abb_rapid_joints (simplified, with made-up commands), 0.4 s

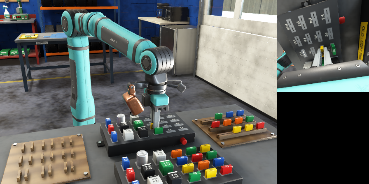R joints -25 -5 107 0 78 112, 552 234 50, 0 0 -100, 100 7 0, 8. Camera 1283 1 460, -91 22 -36, 23 97 0
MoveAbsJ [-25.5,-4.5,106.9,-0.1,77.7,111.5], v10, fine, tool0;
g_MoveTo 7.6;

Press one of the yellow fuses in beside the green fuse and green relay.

MoveAbsJ [-25.5,-4.6,106.8,-0.1,77.8,111.5], v10, fine, tool0;
g_MoveTo 17.6;
